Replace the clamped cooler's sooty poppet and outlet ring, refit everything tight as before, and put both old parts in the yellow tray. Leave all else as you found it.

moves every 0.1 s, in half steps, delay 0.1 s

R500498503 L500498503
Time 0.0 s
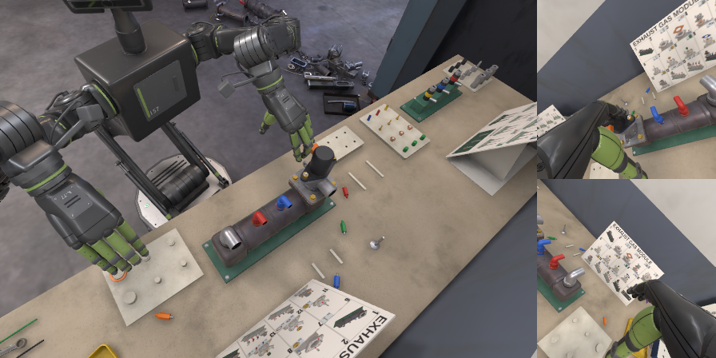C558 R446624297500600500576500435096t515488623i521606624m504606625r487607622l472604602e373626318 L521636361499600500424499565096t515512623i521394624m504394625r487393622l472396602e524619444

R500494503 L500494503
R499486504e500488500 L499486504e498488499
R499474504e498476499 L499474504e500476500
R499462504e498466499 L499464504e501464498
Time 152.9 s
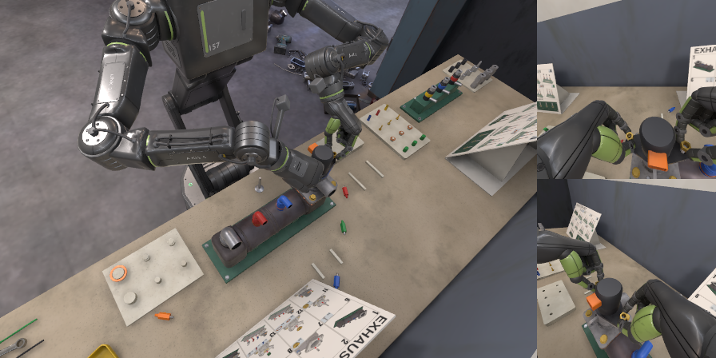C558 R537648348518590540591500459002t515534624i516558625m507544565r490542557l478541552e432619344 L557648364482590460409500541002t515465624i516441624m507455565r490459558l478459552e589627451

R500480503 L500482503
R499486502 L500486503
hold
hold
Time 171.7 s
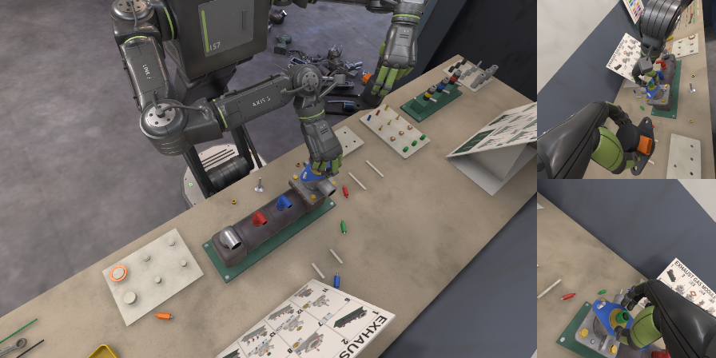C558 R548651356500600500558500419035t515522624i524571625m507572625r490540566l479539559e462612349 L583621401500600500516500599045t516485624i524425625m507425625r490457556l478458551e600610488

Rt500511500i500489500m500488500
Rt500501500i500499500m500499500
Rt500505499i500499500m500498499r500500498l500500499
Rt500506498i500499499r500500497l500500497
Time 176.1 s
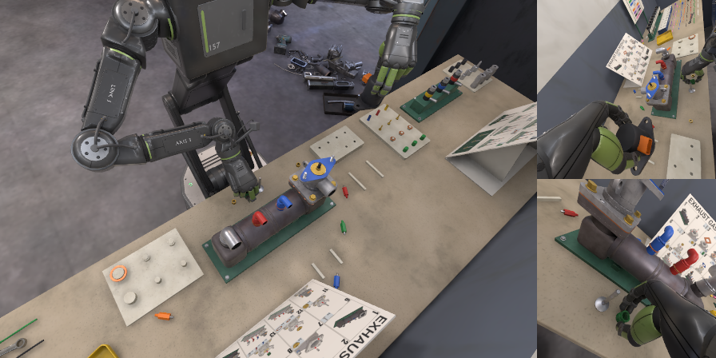C558 R500698361500600500558500419024t515527624i523566625m507566625r490542557l478542553e417636350 L583621401500600500516500599045t516485624i524425625m507425625r490457556l478458551e600610488

Rr500500504l501498505
Rr500498506l501499504
Rr500498504l501499503
Rr500499503l500500502
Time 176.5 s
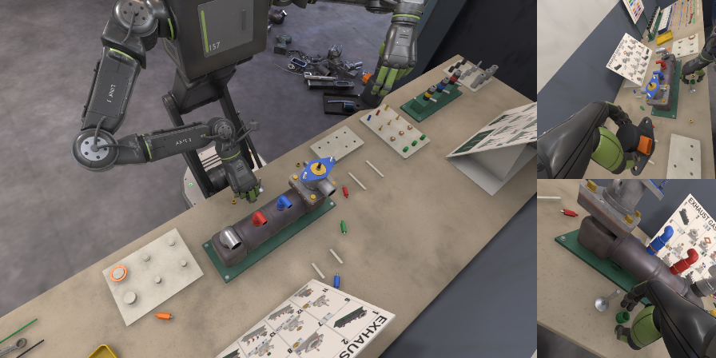C558 R500698361500600500558500419032t515524624i523570625m507570625r490541564l479539558e417636350 L583621401500600500516500599045t516485624i524425625m507425625r490457556l478458551e600610488

Rr500500502
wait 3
R499498502
hold
hold
R499482502
R499464502
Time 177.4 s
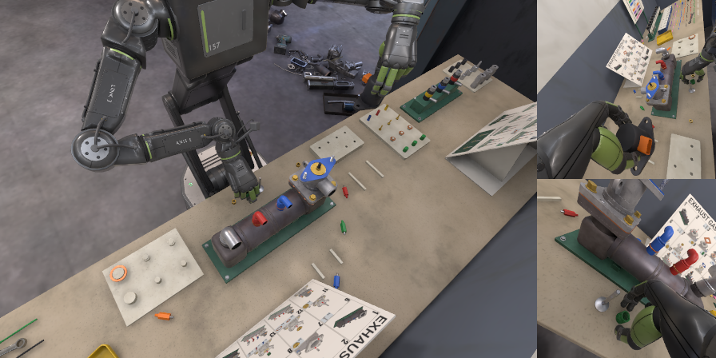C558 R500698361500600500558500419032t515524624i523570625m507570625r490540566l478539559e417635350 L583621401500600500516500599045t516485624i524425625m507425625r490457556l478458551e600610488

R499446502
R497432500e503466487
R499416502
R499402502
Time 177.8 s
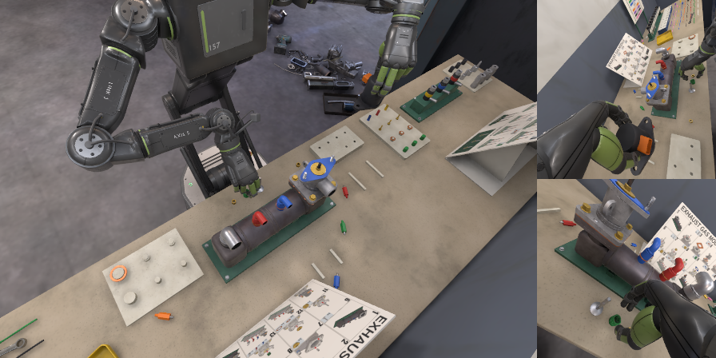C558 R500685361500600500558500419032t515524624i523570625m507570625r490540566l478539559e417629348 L583621401500600500516500599045t516485624i524425625m507425625r490457556l478458551e600610488

R497396500
R499392502e511446483
R502394501e515444484
R510396500m500499500e528446487
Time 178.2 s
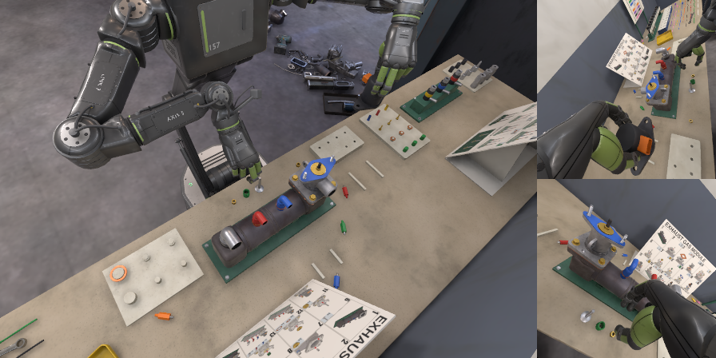C558 R500663361500600500558500419032t515524624i523570625m507570625r490540566l478539559e419618344 L583621401500600500516500599045t516485624i524425625m507425625r490457556l478458551e600610488

R530404498e544452487
R551414497
R573434495t501505500i500498500m500498500r500500499l501500499
R589454492t500499500i501500500m499500500r500499500l501500500
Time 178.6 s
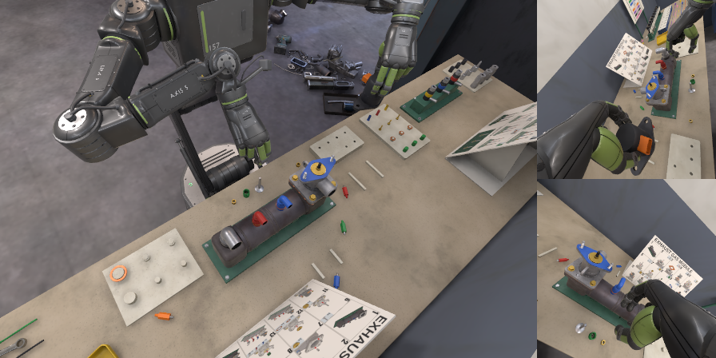C558 R509643360500600500558500419031t515524624i523570625m507569625r490540566l478539559e432609342 L583621401500600500516500599045t516485624i524425625m507425625r490457556l478458551e600610488

R597472491t500504500i500498500m500498500r500500499
R599484492t500499500i500501500m499500500r500500501
R599488492t500504500i500498500m500498500r500500499
R596492493t500499500i500501500m501500500r500500501e580484521
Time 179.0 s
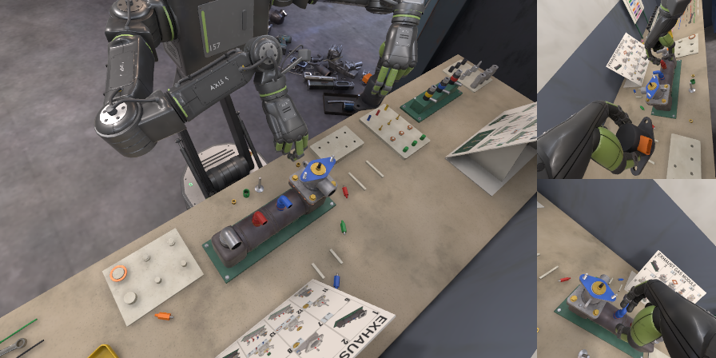C558 R528638358499600501558501419027t515526624i524569625m506568625r490540566l479539559e448606344 L583621401500600500516500599045t516485624i524425625m507425625r490457556l478458551e600610488

R578508493t500503500i500498500m500498500r500500499
R555524493t500499500i500499500m500499500r500500501
R528530494m499500500
R507528498m500501500
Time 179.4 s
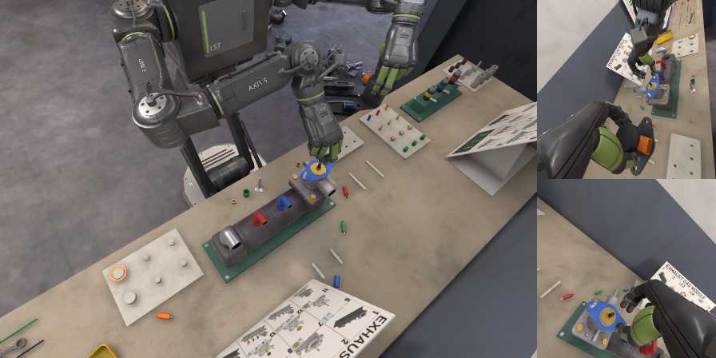C558 R547640357499600500558501419025t515527624i524567625m506567625r490540566l479539559e463606348 L583621401500600500516500599045t516485624i524425625m507425625r490457556l478458551e600610488

R497518500
hold
hold
hold
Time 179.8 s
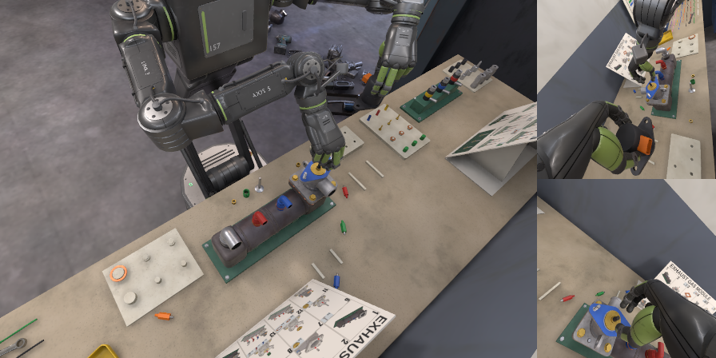C558 R547644356500600500558500419026t515526624i524567625m506568625r490540567l479539559e462608348 L583621401500600500516500599045t516485624i524425625m507425625r490457556l478458551e600610488

hold
R497498500
hold
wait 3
R499506502t500502500i500499500m500499500r500500499
